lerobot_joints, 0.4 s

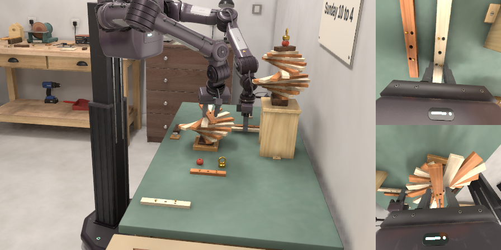R joints 100 40 -122 95 -53 30 24, 452 -128 154, -25 38 -89, -83 -55 0, 36. L joints 87 15 -127 70 -53 9 -15, 536 122 25, 0 0 -100, 27 -96 0, 23. Torso joints 827. Base. Camera 924 -1475 627, -36 87 -34, 92 39 2
{"right_j1.pos": 99.6, "right_j2.pos": 39.7, "right_j3.pos": -121.6, "right_j4.pos": 94.7, "right_j5.pos": -53.3, "right_j6.pos": 30.3, "right_j7.pos": 24.0, "right_grip.pos": 32, "left_j1.pos": 86.5, "left_j2.pos": 14.8, "left_j3.pos": -127.2, "left_j4.pos": 69.7, "left_j5.pos": -52.6, "left_j6.pos": 8.7, "left_j7.pos": -15.2, "left_grip.pos": 21, "t1.pos": 827.2, "forward.pos": 0.0, "left.pos": 0.0, "turn_left.pos": 0.0}

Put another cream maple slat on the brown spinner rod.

{"right_j1.pos": 100.2, "right_j2.pos": 39.9, "right_j3.pos": -121.5, "right_j4.pos": 95.0, "right_j5.pos": -53.9, "right_j6.pos": 30.5, "right_j7.pos": 23.8, "right_grip.pos": 40, "left_j1.pos": 87.2, "left_j2.pos": 15.1, "left_j3.pos": -126.9, "left_j4.pos": 70.5, "left_j5.pos": -53.2, "left_j6.pos": 8.8, "left_j7.pos": -15.0, "left_grip.pos": 0, "t1.pos": 827.4, "forward.pos": -0.1, "left.pos": -0.1, "turn_left.pos": 0.0}
